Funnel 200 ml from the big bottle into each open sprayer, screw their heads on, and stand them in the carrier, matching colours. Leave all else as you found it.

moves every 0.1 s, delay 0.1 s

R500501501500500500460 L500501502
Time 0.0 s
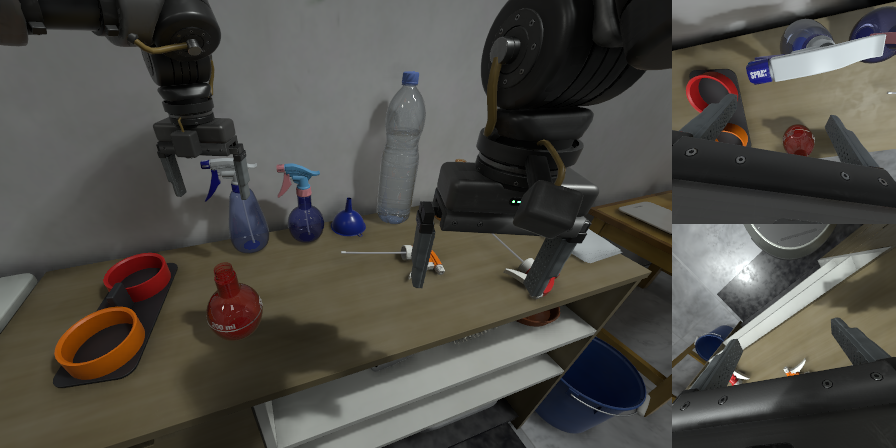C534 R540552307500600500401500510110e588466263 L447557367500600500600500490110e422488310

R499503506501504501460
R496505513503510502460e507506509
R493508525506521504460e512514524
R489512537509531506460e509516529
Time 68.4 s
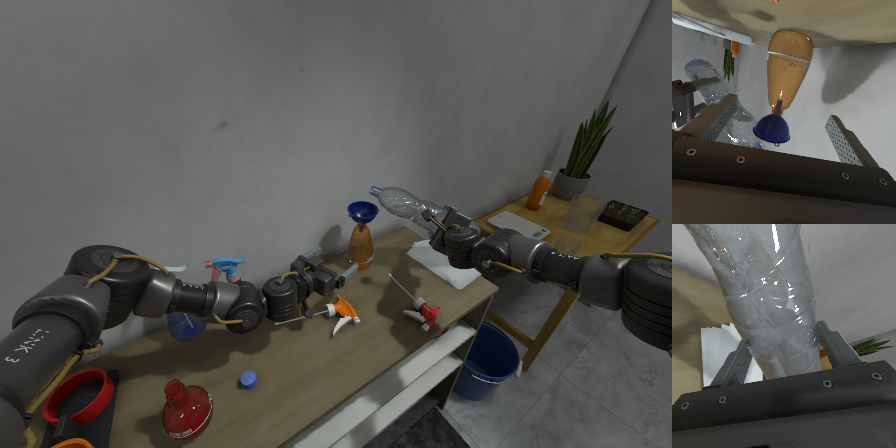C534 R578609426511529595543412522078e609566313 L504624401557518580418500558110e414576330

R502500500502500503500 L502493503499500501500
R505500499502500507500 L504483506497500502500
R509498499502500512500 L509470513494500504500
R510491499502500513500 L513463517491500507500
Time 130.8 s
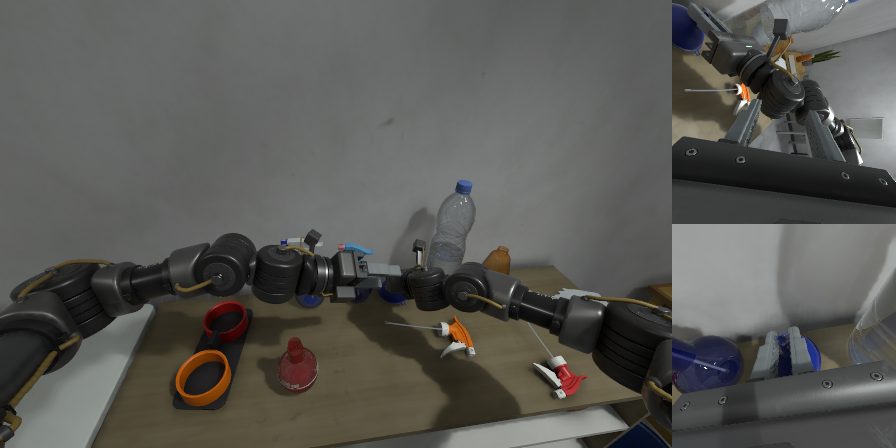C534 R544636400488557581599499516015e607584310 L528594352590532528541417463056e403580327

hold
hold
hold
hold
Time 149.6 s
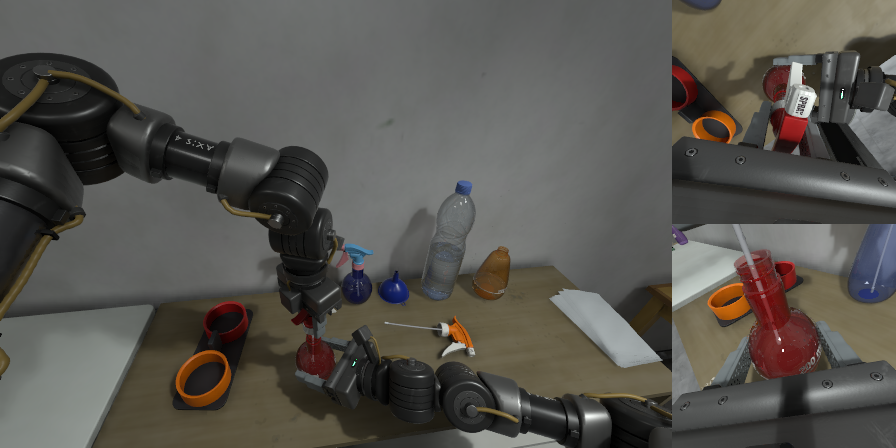C534 R489636337420536547551499586076e608612291 L492610334502600502569500427032e434517330

hold
hold
hold
hold
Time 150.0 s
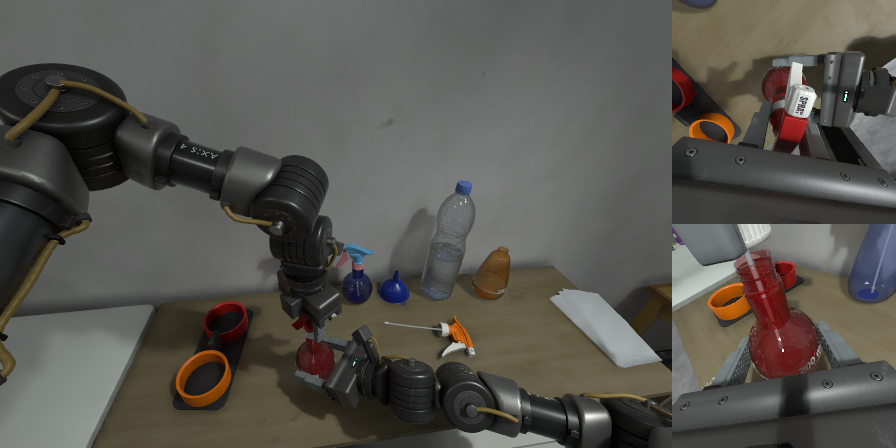C534 R489636337420536547551499586076e608612291 L492611335502600502569500427032e434518331

hold
L500502503497500503500
L501503504494500505500
L503505504491500506500
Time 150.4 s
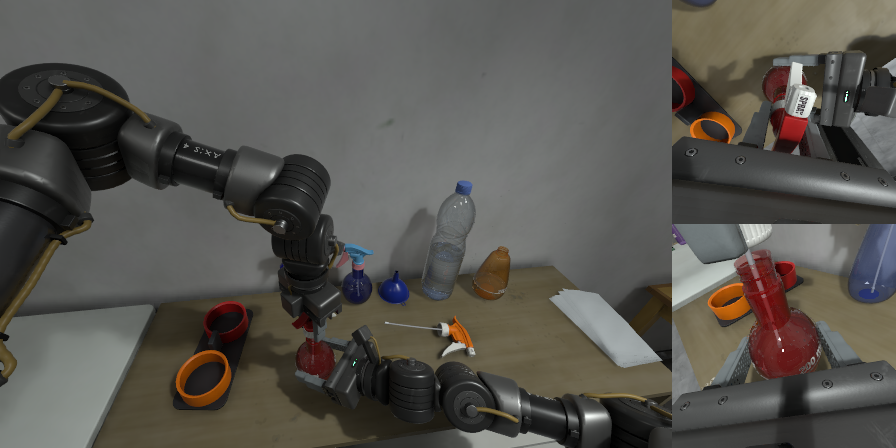C534 R489636337420536547551499586076e608612292 L492611335499600499569500427032e437518331

L503506504491500505500
L501506502494500504500
L499506500497500502500
L498504498
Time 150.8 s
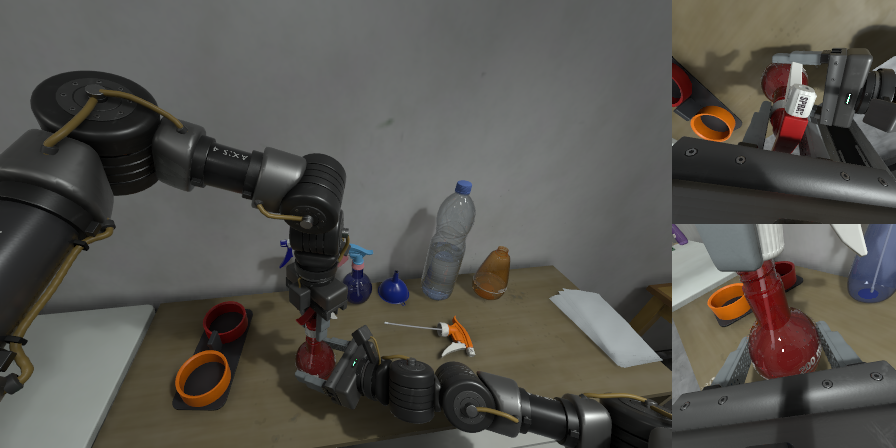C534 R489636337420536547551499586076e608612291 L492613335493599490569497427032e442520331

L498503498
L499502498502500499500
L499503499504500497500
L500503501507500495500
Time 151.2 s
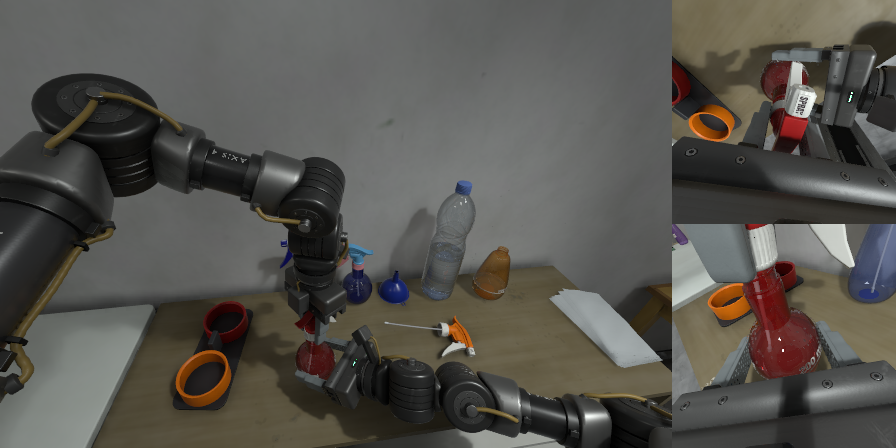C534 R489636337420536547550499586076e608612291 L491613334496600494569498427032e440520331

L500503502509500495500
L501503502508500496500
L502502503505500497500
hold
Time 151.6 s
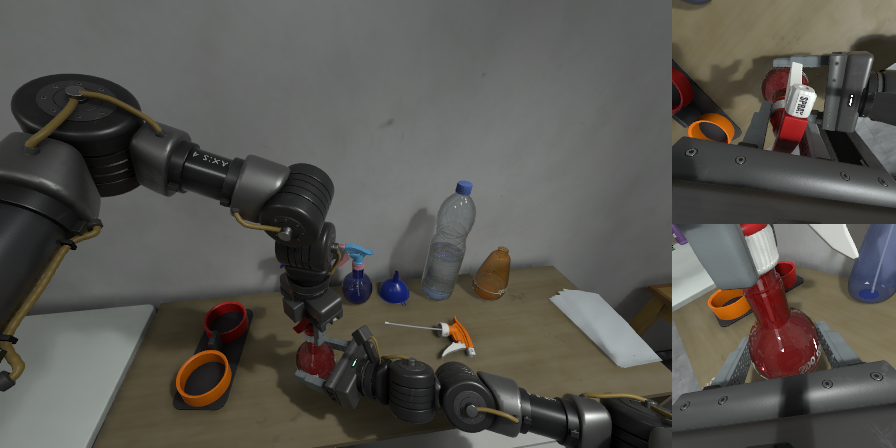C534 R489636337420536547551499586076e608612291 L492614335501600503569502427032e436520332

hold
hold
hold
hold
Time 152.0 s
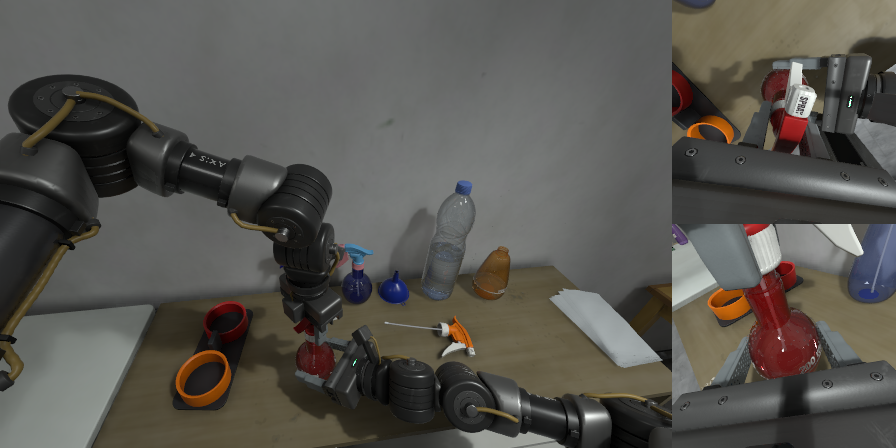C534 R489636337420536547551499586076e608612291 L492614335501600503569501427032e436520332

hold
L499502500
hold
hold
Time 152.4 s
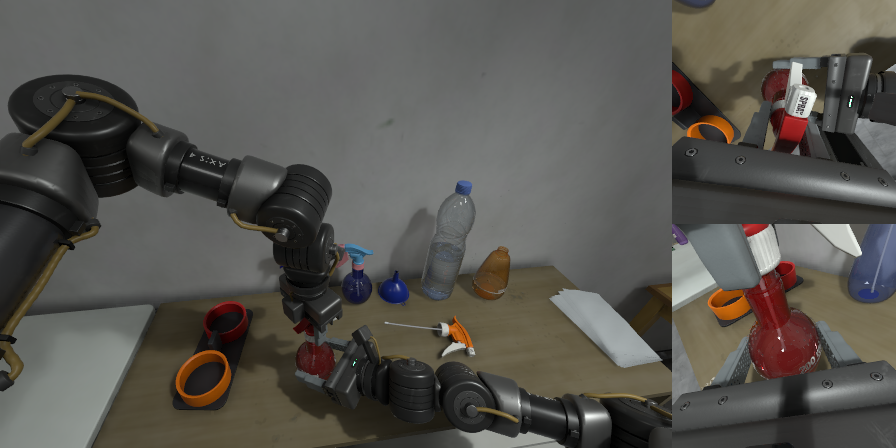C534 R489636337420536547551499586076e608612291 L491614335501600503569502427032e435520332

hold
L500503502500493500500
L500505502500486500500e501499499
L500507501500481499500e501499499
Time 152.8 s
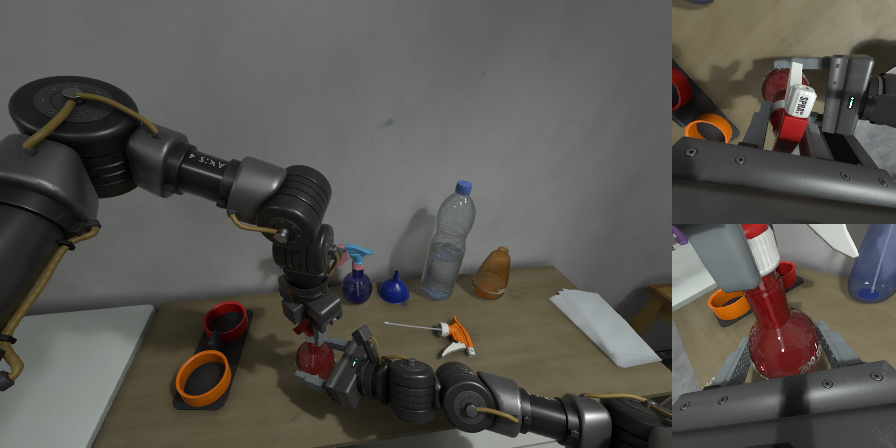C534 R489636337420536547551499586076e608612291 L491615335501600503575502434032e436521332

R500501501500499500500 L500506501500484499500e500501500
R500501501500498500500 L501504501500497500500
R500501501499497500500 L500503501500514501500
R500500500499494500500 L500503501500534501500
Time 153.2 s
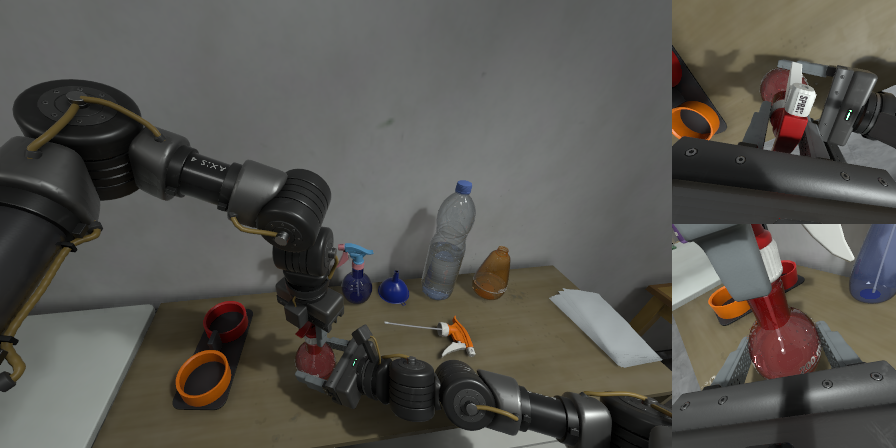C534 R489636337419536545549499587076e608611292 L492616335501600503578501438032e436521332

R500500500500491500500 L500503501500548501500
R500500500500489500500 L500503501500555501500e503490496
R500500500500489500500 L500503500500557501500
R500500500500490500500 L500502500500556502500
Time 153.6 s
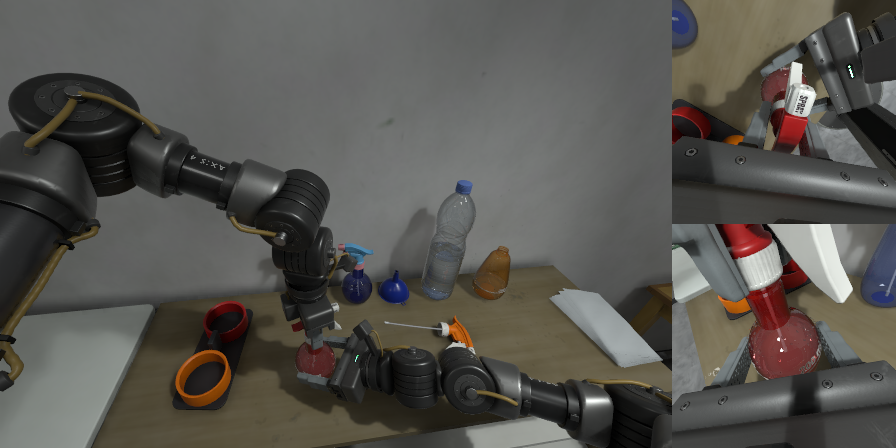C534 R489636336413537533535500594076e609607295 L492616335502600502512502401032e436519331

R500500500500490500500 L500502500500557502500
R500500500500490500500 L500503500499557502500e506490496
R500501500500489499500 L499503500499557502500
R500501500500490499500 L499503499499556502500
